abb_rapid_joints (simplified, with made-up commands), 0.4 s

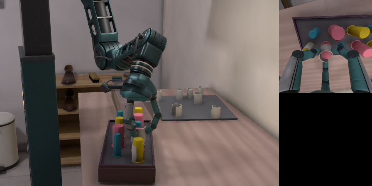R joints 77 20 95 -35 -94 -125, 118 -433 895, 1 1 -100, 78 63 1, 35, tips 0 -24 152, 23 14 152, -22 13 152. Torso joints 722. Base. Camera -190 -1309 1279, 32 90 -29, 94 -33 1
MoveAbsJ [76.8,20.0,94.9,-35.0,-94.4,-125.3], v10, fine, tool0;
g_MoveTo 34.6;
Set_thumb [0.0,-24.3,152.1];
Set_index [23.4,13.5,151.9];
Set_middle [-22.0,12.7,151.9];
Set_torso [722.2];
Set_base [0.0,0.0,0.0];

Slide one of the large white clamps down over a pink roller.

MoveAbsJ [76.8,18.8,90.4,-34.8,-89.7,-122.0], v80, fine, tool0;
g_MoveTo 19.7;
Set_thumb [0.0,-14.1,148.5];
Set_index [9.4,6.1,146.0];
Set_middle [-8.2,6.8,146.1];
